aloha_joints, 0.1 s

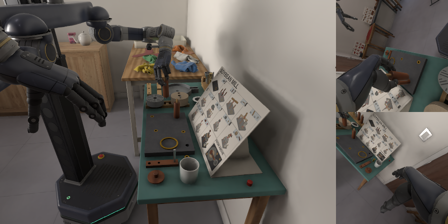R joints 76 88 -42 61 93 -106 -45, 440 -509 1094, 0 0 -100, 82 57 0, 96, tips 15 -12 123, 21 106 124, 4 106 125, -13 107 122, -28 104 102. L joints 51 82 -81 101 104 -65 -62, 458 94 938, 31 -6 -95, 21 98 1, 23, tips 15 -28 124, 24 -66 125, 6 -66 125, -10 -42 56, -22 -41 51. Torso joints 509. Base. Camera 707 -766 1301, -23 83 -51, 97 26 -1
[0.883, 1.431, -1.413, 1.768, 1.823, -1.140, -1.074, 0.24, 0.015, -0.028, 0.124, 0.024, -0.066, 0.125, 0.006, -0.066, 0.125, -0.010, -0.042, 0.056, -0.022, -0.041, 0.051, 1.318, 1.537, -0.736, 1.073, 1.629, -1.853, -0.782, 1.00, 0.015, -0.012, 0.123, 0.021, 0.106, 0.124, 0.004, 0.106, 0.125, -0.013, 0.107, 0.122, -0.028, 0.104, 0.102, 0.509, 0.000, 0.000, 0.000]

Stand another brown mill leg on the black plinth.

[0.840, 1.378, -1.466, 1.830, 1.815, -1.135, -1.137, 0.09, 0.016, -0.042, 0.120, 0.023, -0.058, 0.123, 0.006, -0.059, 0.122, -0.010, -0.042, 0.056, -0.021, -0.041, 0.051, 1.317, 1.540, -0.736, 1.070, 1.630, -1.854, -0.781, 1.00, 0.015, -0.012, 0.123, 0.021, 0.106, 0.124, 0.004, 0.106, 0.125, -0.013, 0.107, 0.122, -0.028, 0.104, 0.102, 0.508, 0.000, 0.000, 0.000]
